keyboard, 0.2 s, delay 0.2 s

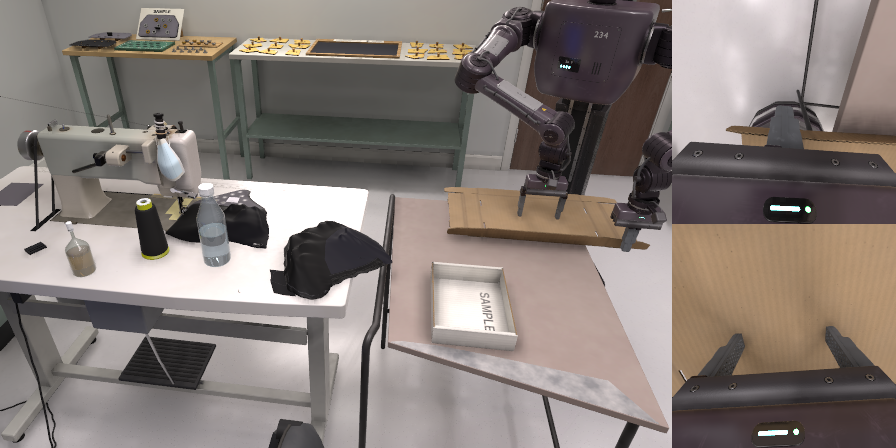R 617 814 1328, 0 100 -1, -99 0 16, 100. L 781 795 1125, -1 100 0, -99 -1 16, 0. Base. Camera 1528, 0 54 84, 100 0 0

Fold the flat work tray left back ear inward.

L> a9 f1 w33 i1 j4
